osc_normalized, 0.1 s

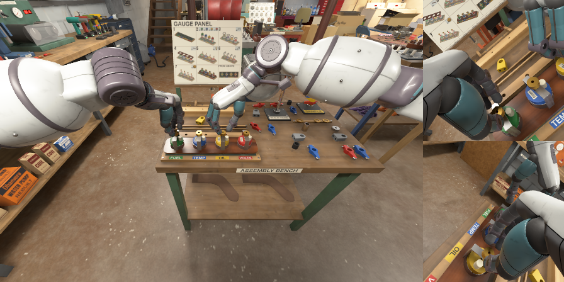R 689 -43 117, 0 6 -100, -18 98 6, 18, tips 21 39 153, 34 77 154, 9 78 154. L 685 132 115, 5 -1 -100, -97 22 -5, 18, tips 22 -39 153, 34 -77 155, 9 -77 154. Base. Head 0 43. Camera 262 0 449, 73 0 -68, 0 -100 0

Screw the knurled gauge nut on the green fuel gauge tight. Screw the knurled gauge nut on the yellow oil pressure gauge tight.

[-0.003, -0.003, -0.026, -0.011, 0.006, 0.319, 0.69, 0.000, 0.000, 0.000, 0.000, 0.000, 0.000, 0.000, 0.000, 0.000, 0.004, 0.000, -0.022, -0.008, -0.004, 0.319, 0.69, 0.000, 0.000, 0.000, 0.000, 0.000, 0.000, 0.000, 0.000, 0.000, 0.000, 0.000, 0.000, 0.000, 0.000]
